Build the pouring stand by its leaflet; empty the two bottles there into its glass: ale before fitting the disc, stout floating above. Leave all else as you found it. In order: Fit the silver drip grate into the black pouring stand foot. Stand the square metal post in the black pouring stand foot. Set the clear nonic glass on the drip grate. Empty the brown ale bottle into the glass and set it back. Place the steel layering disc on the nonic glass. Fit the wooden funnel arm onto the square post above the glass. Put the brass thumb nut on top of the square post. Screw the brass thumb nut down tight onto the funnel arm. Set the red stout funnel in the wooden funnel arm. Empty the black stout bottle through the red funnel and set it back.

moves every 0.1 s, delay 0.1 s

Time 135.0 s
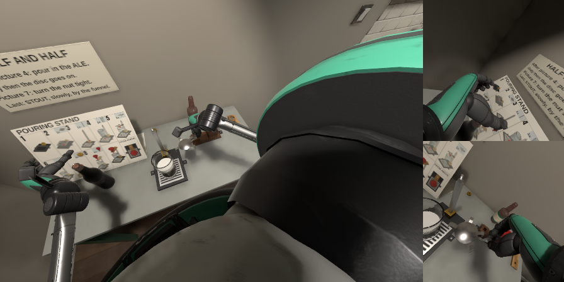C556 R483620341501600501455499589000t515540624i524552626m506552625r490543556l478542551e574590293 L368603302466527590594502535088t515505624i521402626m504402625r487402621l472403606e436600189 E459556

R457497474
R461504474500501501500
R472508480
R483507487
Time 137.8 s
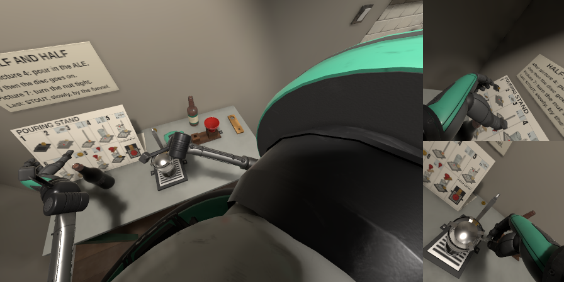C556 R461630327495600504456494590000t515539624i524553626m507552625r490543556l478542551e557598288 L368603302466527590594502535088t515505624i521402626m504402625r487402621l472403606e436600189 E459556

Rt500499500i500502500m500503500
Rt500498500i500503500m500503500
Rt500492500i500509500m500509500r500498503l501499503
Rt500486500i500514500m500514500r500499503l500499503
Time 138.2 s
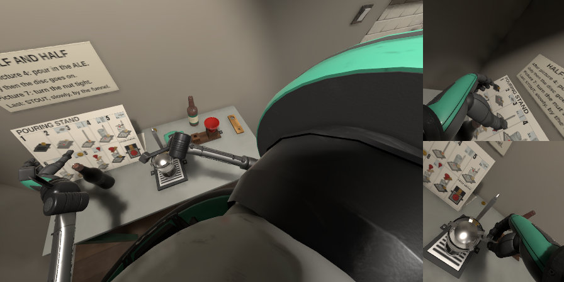C556 R461630327495600504456494590003t515537624i524555626m507556626r490543556l478542551e558598288 L368603302466527590594502535088t515505624i521402626m504402625r487402621l472403606e436600189 E459556

Rt500483500i500516500m500517500r500498506l501498506
Rt500482500i500517500m500517500r500499504l500499504
Rt500485500i500515500m500514500r500500504l500500502
Rt500491500r500500502l500500502
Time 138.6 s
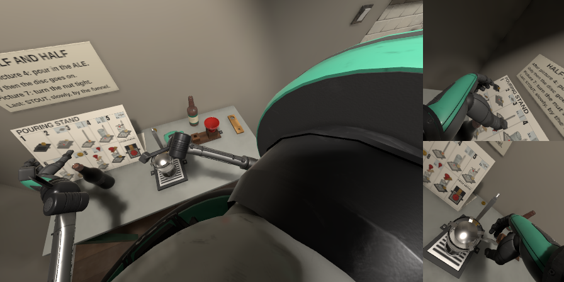C556 R461630327495600504456494590041t515519624i524574626m507575626r490541562l478539556e558598288 L368603302466527590594502535088t515505624i521402626m504402625r487402621l472403606e436600189 E459556

Rr500500502
Rr500500502
Rr500500502l501500501
Rr500499501l501500501
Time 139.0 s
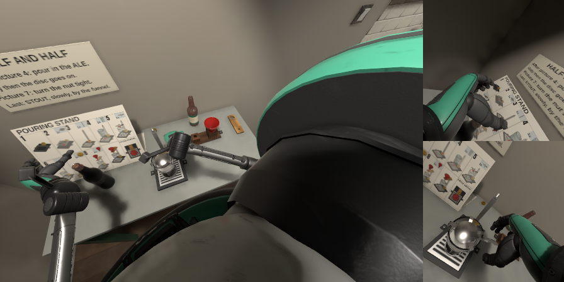C556 R461630327495600504456494590058t515510624i524583626m507583626r490541564l478539558e558598288 L368603302466527590594502535088t515505624i521402626m504402625r487402621l472403606e436600190 E459556

Rr500499501
R500499500
R500493500
R500484500e498499506
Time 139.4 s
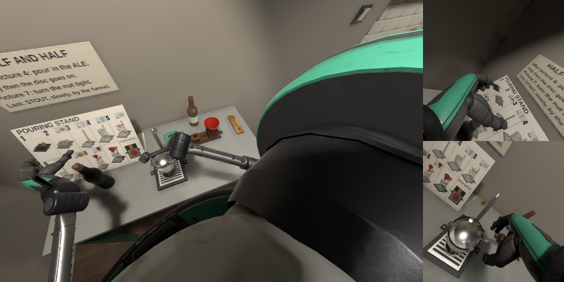C556 R461630327495600504456494590058t515510624i524583626m507583626r490540566l479539559e557598288 L368603302466527590594502535088t515505624i521402626m504402625r487402621l472403606e436600189 E459556

R503476502500502500500e497499507
R509473507499507500500e497499504
R517477512499511500500e499500501
R522483516499515500500e502500499
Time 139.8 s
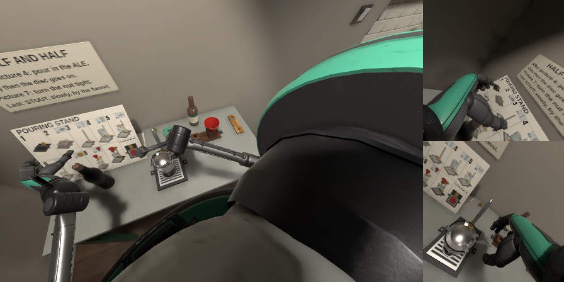C556 R462622328495600504460494591058t515510624i524584626m507583626r490540566l479539559e557598290 L368603302466527590594502535088t515505624i521402626m504402625r487402621l472403606e436600189 E459556

R527491520499517500500
R531496523499518500500
R534501525499519499500
R535503527500519499500
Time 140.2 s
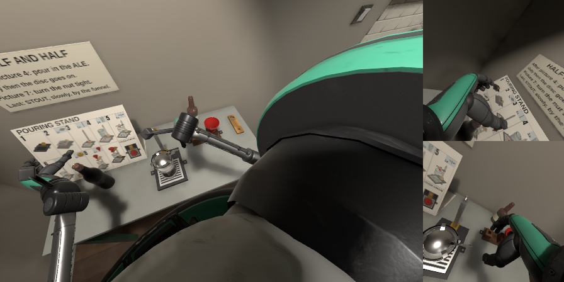C556 R473617335495600503481496598058t515510624i524584626m507583626r490540566l479539559e559598289 L368603302466527590594502535088t515505624i521402626m504402625r487402621l472403606e436600190 E459556

R536505528500519499500
R537507529499519499500
R538510530499519500500e509497499
R539512531499519500500
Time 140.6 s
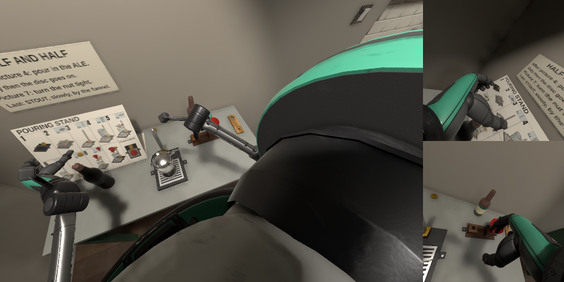C556 R487619347496600504508497600058t515510624i524584626m507583626r490540566l479539559e562597286 L368603302466527590594502535088t515505624i521402626m504402625r487402621l472403606e436600190 E459556

R539514532500519499500
R539516532499519499500
R539518532499519499500
R538519532500519500500e499499503
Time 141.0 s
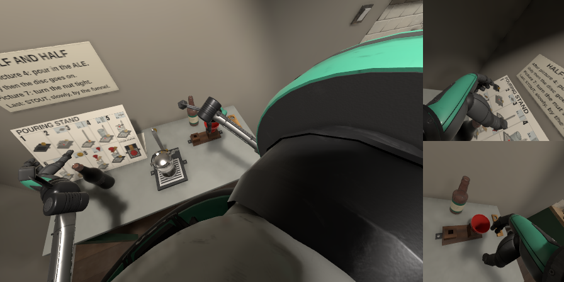C556 R501624358497600503531498595058t515510624i524584626m507583626r490540566l479539559e565597286 L368603302466527590594502535088t515505624i521402626m504402625r487402621l472403606e436600189 E459556

R537520531500519499500e498499506
R537522531500519499500
R535524530499519500500
R533526529500519500500
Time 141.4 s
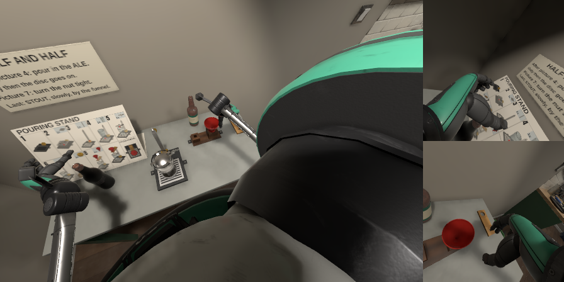C556 R519633372498600502558499581058t515510624i524584626m507583626r490540566l479539559e563596288 L368603302466527590594502535088t515505624i521402626m504402625r487402621l472403606e436600190 E459556

R531527527500519499500
R529529526500519499500
R526530524499519500500
R523531523499518500500
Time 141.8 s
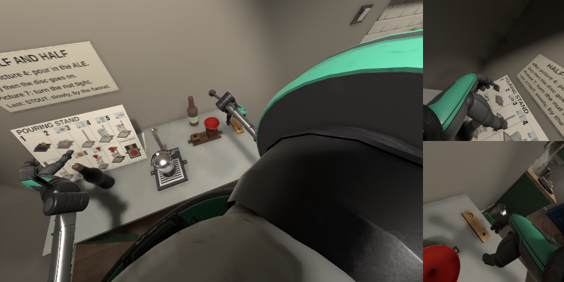C556 R533644384499600501578500563058t515510624i524584626m507583626r490540566l479539559e558597293 L368603302466527590594502535088t515505624i521402626m504402625r487402621l472403606e436600190 E459556

R520531521500518499500
R517530518500517499500
R513525514500515500500
R508517509500510500500
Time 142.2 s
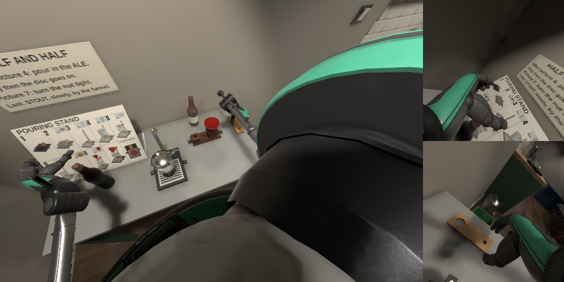C556 R541657392499600500591501541058t515510624i524584626m507583626r490540566l479539559e549595302 L368603302466527590594502535088t515505624i521402626m504402625r487402621l472403606e436600189 E459556

R503509504500505500500
R501504501500502499500
hold
hold
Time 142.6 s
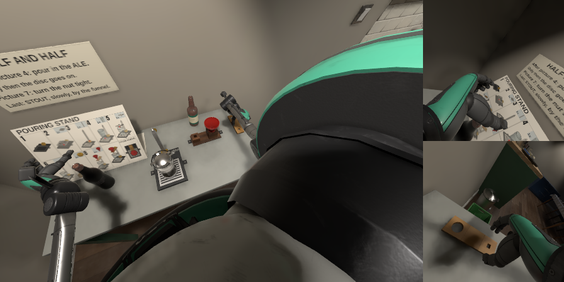C556 R544662394499600500595501531058t515510624i524584626m507583626r490540566l479539559e545593306 L368603302466527590594502535088t515505624i521402626m504402625r487402621l472403606e436600189 E459556

hold
hold
R500506501501500500500
R501513502
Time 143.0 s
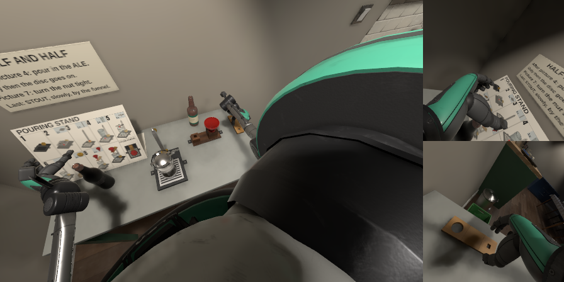C556 R544662394499600500595501531058t515510624i524584626m507583626r490540566l479539559e545593306 L368603302466527590594502535088t515505624i521402626m504402625r487402621l472403606e436600189 E459556

R501520501
R500523501
R499519501
R500512500
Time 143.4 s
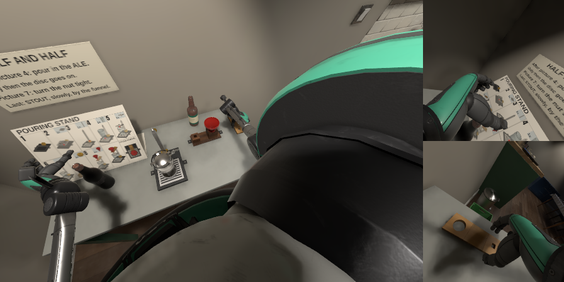C556 R544670395499600500595501531058t515510624i524584626m507583626r490540566l479539559e542591309 L368603302466527590594502535088t515505624i521402626m504402625r487402621l472403606e436600190 E459556

hold
R500502499
Rm499501500
R500502500500501501500
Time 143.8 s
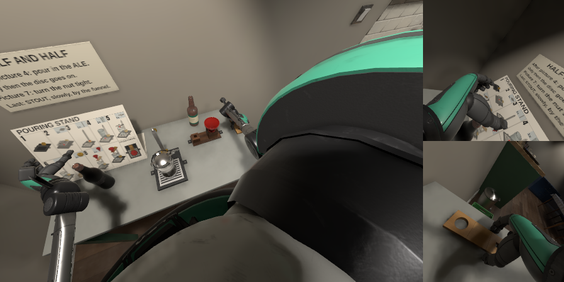C556 R544672395500600501595500531058t515510624i524584626m507583625r490540566l479539559e541590310 L368603303466527590594502535088t515505624i521402626m504402625r487402621l472403606e436600190 E459556

hold
R500501499
hold
Rm500501501
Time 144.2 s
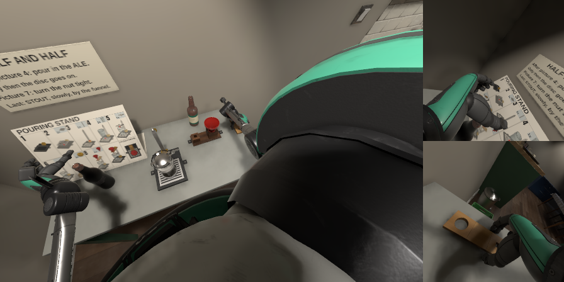C556 R544672395499600501595500531059t515510624i524584626m506583625r490540566l479539559e541590310 L368603302466527590594502535088t515505624i521402626m504402625r487402621l472403606e436600190 E459556

Rt500503500i500497500m500498501
Rt500505500i500495500m500495500
R500502500t500505500
Rt500504500i500495500m500495500
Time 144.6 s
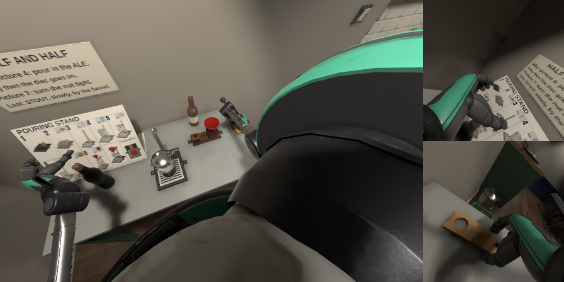C556 R544672395499600501595500531054t515512624i524581626m506582625r490540566l479539559e541590310 L368603302466527590594502535088t515505624i521402626m504402625r487402621l472403606e436600190 E459556

Rt500504500i500495500m500495500
Rt500504500i500495500m500495500
Rt500499500i500494500m500495500
Rt500499500i500494500m500501500
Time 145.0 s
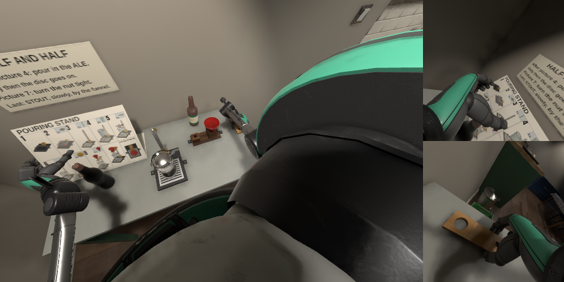C556 R544672395499600501595500531047t515516625i524578626m506577625r490540566l479539559e541590311 L368603303466527590594502535088t515505624i521402626m504402625r487402621l472403606e436600190 E459556

Ri500494500m500501500
Ri500493500
Rt500507499i499495499m500497499
Rt501521496i498489497m500490497r500500498l500500498
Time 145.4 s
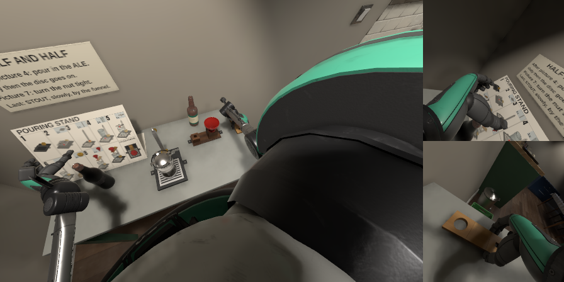C556 R544672396500600501595500530047t515514625i524575626m506577625r490540566l479539559e541590311 L368603303466527590594502535088t515505624i521402626m504402625r487402621l472403606e436600190 E459556

Rt503534491i498482495m500484495r500500497
Rt504537489i498479495m499483495r500500497l501500497
Ri498478495m499482495r500500497
Rr500500497l501501498
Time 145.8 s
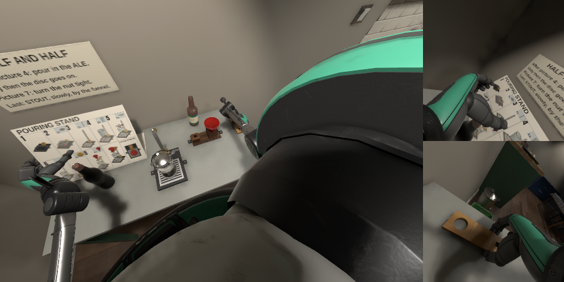C556 R544672395500600501595500530042t515517624i524574625m506575624r490540563l479539557e541590310 L368603302466527590594502535088t515505624i521402626m504402625r487402621l472403606e436600190 E459556

Rr500500497l500501498
Rr500500497l500500498
Rr500501497l500500498
hold
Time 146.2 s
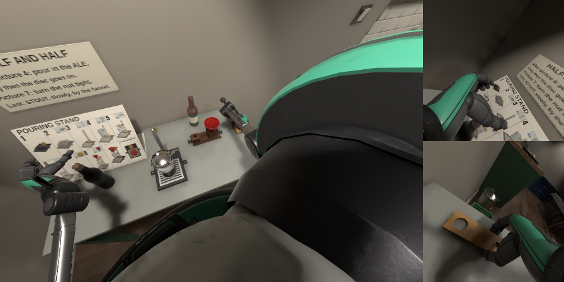C556 R544672396500600501595500530042t515517624i524574626m506574625r490540560l479540554e541590311 L368603303466527590594502535088t515505624i521402626m504402625r487402621l472403606e436600190 E459556

Rt504537488r500501498l500501498
hold
hold
R499495499r500501499l500501499
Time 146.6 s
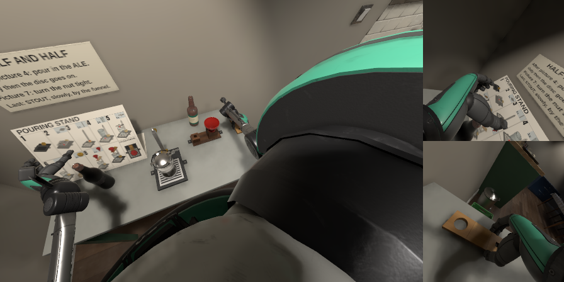C556 R544672396500600501595500530042t515517624i524574626m506574625r490541557l478541552e541590311 L368603303466527590594502535088t515505624i521402626m504402625r487402621l472403606e436600190 E459556

R498487499499498501500
R496476500500493500500
R493468499500487500500r499501499e523508484
R490465497500483500500
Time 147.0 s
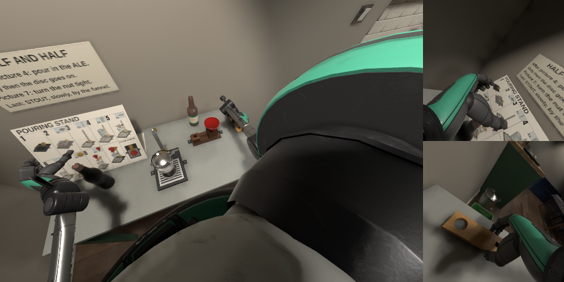C556 R543668395499600501594501534042t515517624i524574626m506574625r490542556l478542551e544592307 L368603302466527590594502535088t515505624i521402626m504402625r487402621l472403606e436600189 E459556

R487466496500481500500
R485467495500480500500
R483468494500480501500
R482468493500480501500
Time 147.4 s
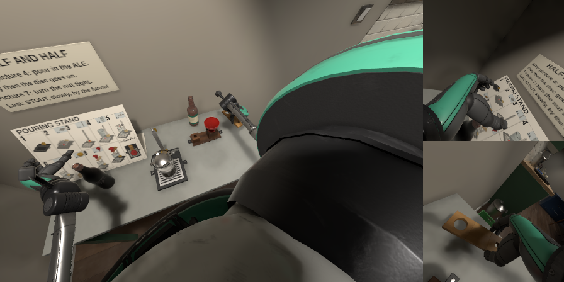C556 R538654394499600501582500557042t515517624i524574626m506574625r490542556l478542551e553595301 L368603302466527590594502535088t515505624i521402626m504402625r487402621l472403606e436600190 E459556

R481469492500480500500
R479469490500479500500
R477470489500480500500
R475471488500480501500e515495498
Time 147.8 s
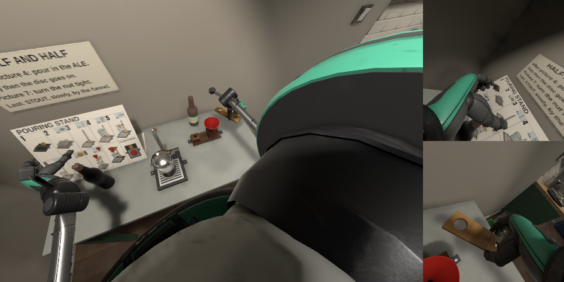C556 R530641390499600501562500578042t515517624i524574626m506574625r490542556l478542551e560594296 L368603302466527590594502535088t515505624i521402626m504402625r487402621l472403606e436600189 E459556

R474472487500480501500
R474472486500480500500
R473472485500480500500
R472473484499480500500
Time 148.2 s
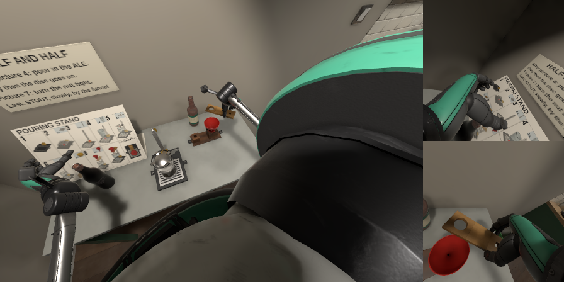C556 R520629385499600501538500593042t515517624i524574626m506574625r490542556l478542551e566593296 L368603302466527590594502535088t515505624i521402626m504402625r487402621l472403606e436600189 E459556

R470474484499480501500
R469475484500480501500
R469476483500480501500
R469477481500479500500
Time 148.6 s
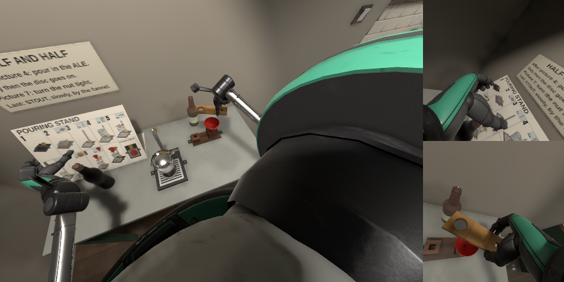C556 R507619379499600500510500599042t515517624i524574626m506574625r490542556l478542551e567591297 L368603302466527590594502535088t515505624i521402626m504402625r487402621l472403606e436600190 E459556

R468477481500479500500e500494511
R467478481500480501500e498494513
R467479482500480501500
R468481481500480501500
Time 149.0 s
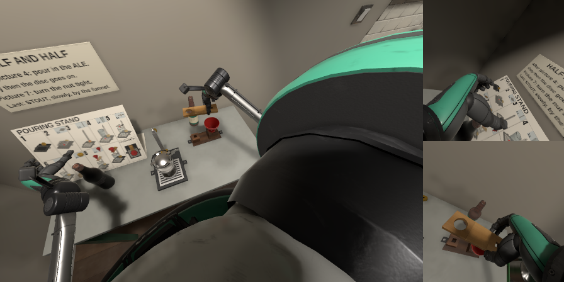C556 R494610371499600500481499598042t515517624i524574626m506574625r490542556l478542551e567589302 L368603302466527590594502535088t515505624i521402626m504402625r487402621l472403606e436600190 E459556

R467482480500480501500
R467484480499480500500
R467484481500480500500
R468486481500480501500
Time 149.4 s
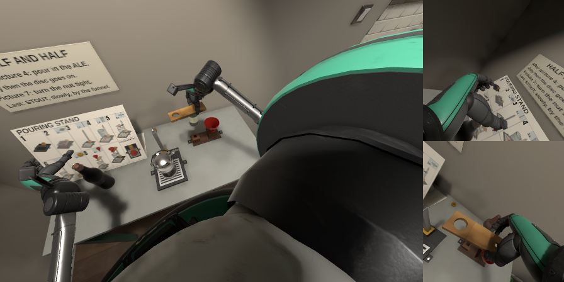C556 R481602363499600500454500589042t515517624i524574626m506574625r490542556l478542551e563588307 L368603302466527590594502535088t515505624i521402626m504402625r487402621l472403606e436600190 E459556

R468487481500480501500
R469489481499479501500
R469490481500479500500
R470492482500480500500
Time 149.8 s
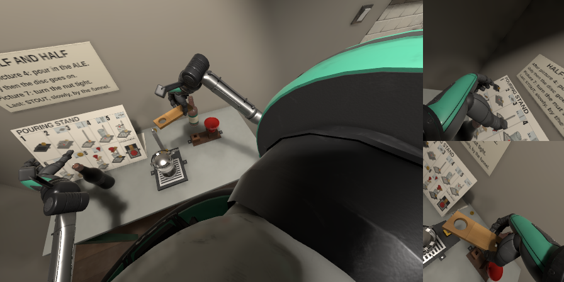C556 R468597355499600500431499572042t515517624i524574626m506574625r490542556l478542551e557587312 L368603302466527590594502535088t515505624i521402626m504402625r487402621l472403606e436600190 E459556

R470493482500480501500
R471494483499480501500
R472496484500480501500
R473497484500480501500
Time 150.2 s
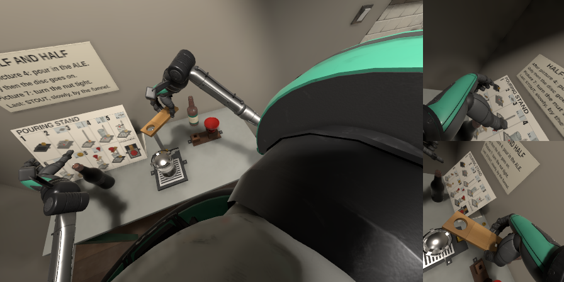C556 R455595348499600499413500549042t515517624i524574626m506574625r490542556l478542551e549586316 L368603302466527590594502535088t515505624i521402626m504402625r487402621l472403606e436600190 E459556

R474499484500480501500
R475501486500480500500
R476503487500480500500
R478504488500480500500
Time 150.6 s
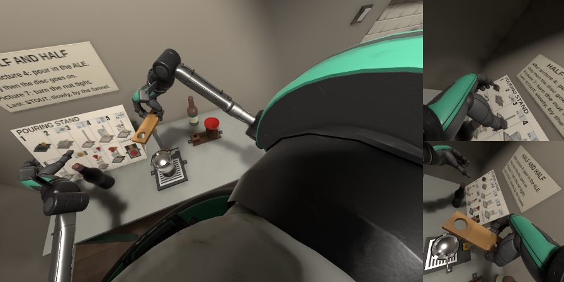C556 R444594342499600499403500523042t515517624i524574626m506574625r490542556l478542551e541584318 L368603302466527590594502535088t515505624i521402626m504402625r487402621l472403606e436600190 E459556

R480506489500480501500
R482508490500480501500
R483510491500480501500
R485511492500481500500
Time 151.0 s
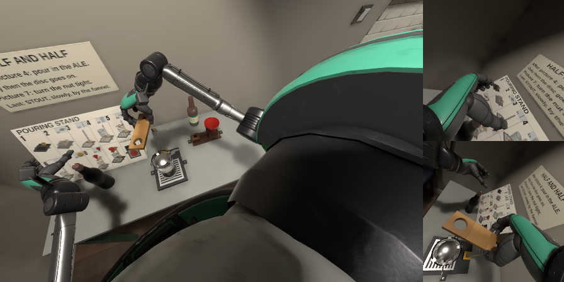C556 R436597338499600499400499494042t515517624i524574626m506574625r490542556l478542551e533582320 L368603302466527590594502535088t515505624i521402626m504402625r487402621l472403606e436600190 E459556

R487512494500482500500
R491509496500486500500
R494506497500491501500
hold
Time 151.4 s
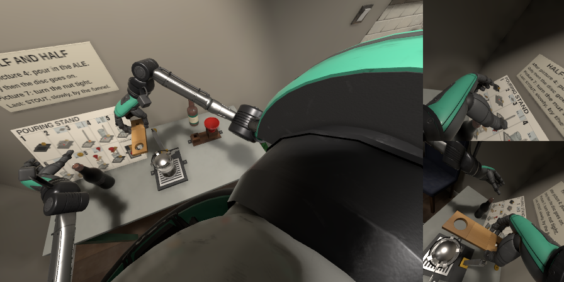C556 R431602335500600499405500470042t515517624i524574626m506574625r490542556l478542551e527581320 L368603302466527590594502535088t515505624i521402626m504402625r487402621l472403606e436600189 E459556

R499501500500499500500
R500500500
hold
hold
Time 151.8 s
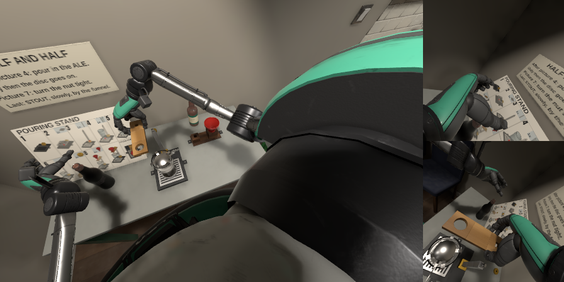C556 R430602335500600499406499466042t515517624i524574626m506574625r490542556l478542551e526580320 L368603302466527590594502535088t515505624i521402626m504402625r487402621l472403606e436600190 E459556

R503502502
R507505504499500500500
R512509507
R516512510499500499500
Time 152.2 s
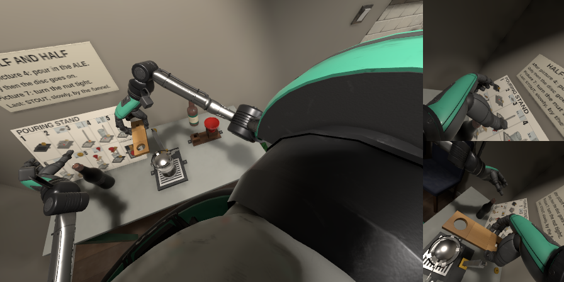C556 R431603336500600499406499466042t515517624i524574626m506574625r490542556l478542551e528581320 L368603302466527590594502535088t515505624i521402626m504402625r487402621l472403606e436600190 E459556

R516514510
R515513509
R510509507
R506505504500500499500
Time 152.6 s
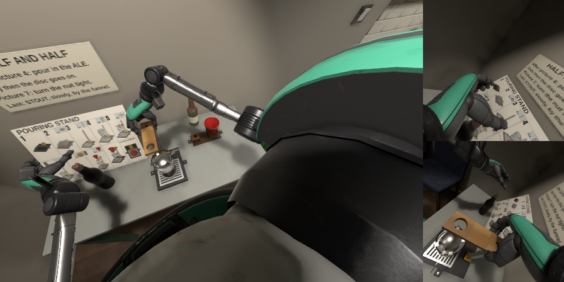C556 R437609339500600498406500466042t515517624i524574626m506574625r490542556l478542551e533582320 L368603302466527590594502535088t515505624i521402626m504402625r487402621l472403606e436600189 E459556

R503502502
R502501501
hold
hold
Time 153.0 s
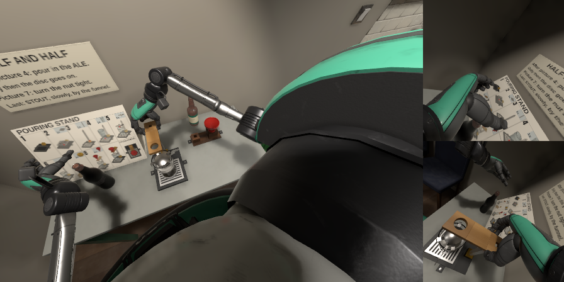C556 R439610341501600498406500466042t515517624i524574626m506574625r490542556l478542551e534582320 L368603302466527590594502535088t515505624i521402626m504402625r487402621l472403606e436600189 E459556

hold
R500500500
R500501500
R500503500
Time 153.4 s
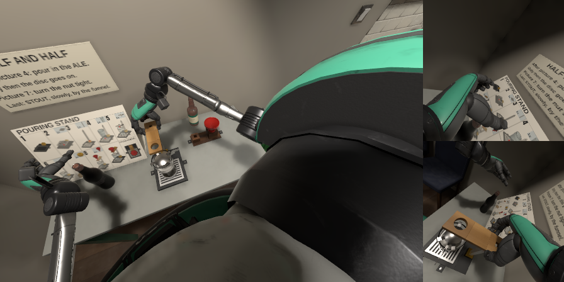C556 R439610341501600498406501466042t515517624i524574626m506574625r490542556l478542551e534582320 L368603302466527590594502535088t515505624i521402626m504402625r487402621l472403606e436600189 E459556

R500504499
R500505499
R500506500
R500506500
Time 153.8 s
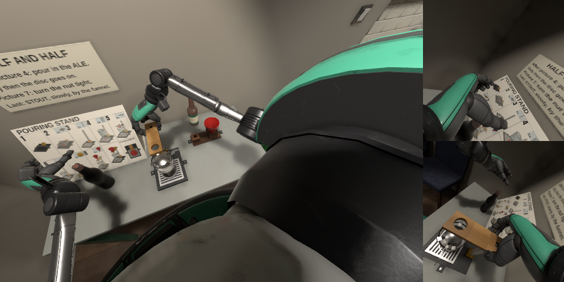C556 R439612340501600498406501466042t515517624i524574626m506574625r490542556l478542551e534583320 L368603302466527590594502535088t515505624i521402626m504402625r487402621l472403606e436600189 E459556

R500505500
R500505500
R500506500
R500506500
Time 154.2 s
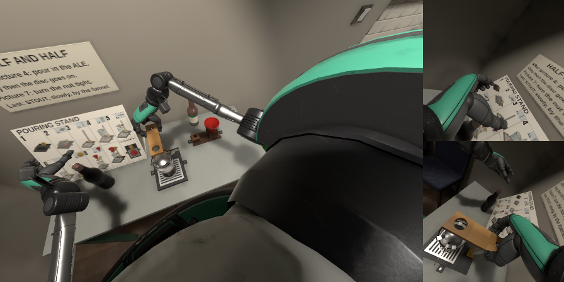C556 R439614341501600498406501466042t515517624i524574626m506574625r490542556l478542551e534583319 L368603302466527590594502535088t515505624i521402626m504402625r487402621l472403606e436600189 E459556

R501505500
R501504500
R500503500t503536489i497479494m500482494r500501500
hold
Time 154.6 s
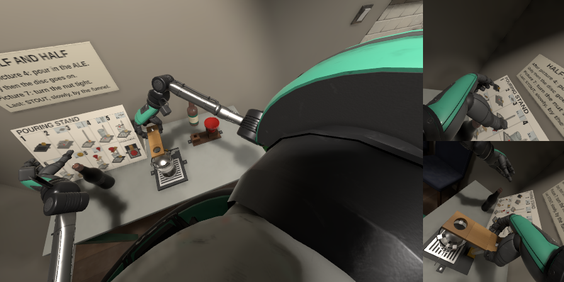C556 R439617341501600498406501466042t515517624i524574626m506574625r490542556l478542551e535584319 L368603302466527590594502535088t515505624i521402626m504402625r487402621l472403606e436600189 E459556

hold
hold
Rt501519497i499489498m499491498 L505499494
Rt500501500i501500500m500499500 L512498486
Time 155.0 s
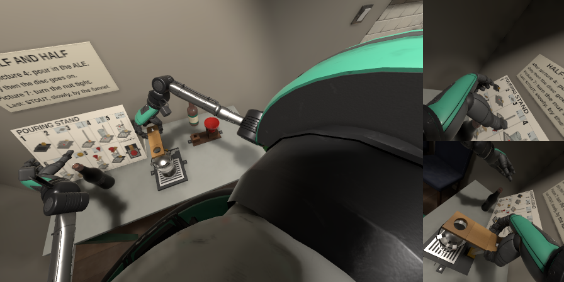C556 R439617341501600498406501466042t515517624i523573626m507574625r490543556l478542551e535584318 L368603302466527590594502535088t515505624i521402626m504402625r487402621l472403606e436600189 E459556

Rt500499500i500501500m500501500 L521498475
R501497499t500499500i500502500m500502500 L527499468
R501489499t500499500i499502500m500502500 L529501466
R502479501t500499500i500503500m500503500 L526501469
